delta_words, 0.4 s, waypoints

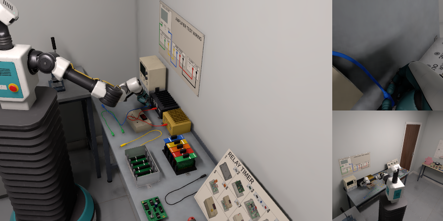R -79 1179 1687, 66 74 -12, -34 44 83, 1, tips 17 35 106, 18 58 108, 6 44 66, -10 42 58, -21 41 53. Base. Camera 1207, 2 58 81, 100 -3 0

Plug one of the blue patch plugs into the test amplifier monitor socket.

R right 9 up 2 away 4 tipleft 1 close 1t500503499i500496498m500500500r500500500l500500500 B500500500
